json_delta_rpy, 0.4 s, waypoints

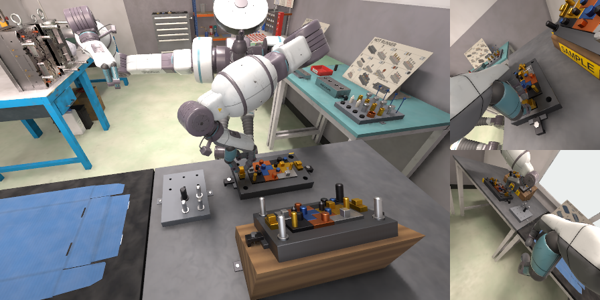R 481 -515 247, 1 0 -100, 82 57 0, 10, tips 24 37 133, 26 80 136, 9 54 93. L 773 -15 79, -5 8 -100, 29 -95 -9, 0, tips 21 -43 152, 24 -75 154, 8 -50 84. Base. Camera 1270 -65 573, -77 -1 -64, 0 100 -1

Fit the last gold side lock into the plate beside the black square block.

{"right": {"position": {"x": 0.0, "y": -0.1, "z": -0.3}, "thumb": {"thumb_x": 0.1, "thumb_y": 0.4, "thumb_z": 0.0}, "index": {"index_x": 0.0, "index_y": -0.9, "index_z": -0.1}, "middle": {"middle_x": 0.0, "middle_y": 0.2, "middle_z": -0.5}}, "left": {"position": {"x": 0.8, "y": -0.4, "z": -7.0}, "thumb": {"thumb_x": 1.1, "thumb_y": -13.2, "thumb_z": -4.3}, "index": {"index_x": 2.0, "index_y": 13.6, "index_z": -4.3}, "middle": {"middle_x": 0.0, "middle_y": 0.0, "middle_z": 0.1}}, "base": {"forward": 0.0, "left": 0.1, "turn_left": 0.0}}
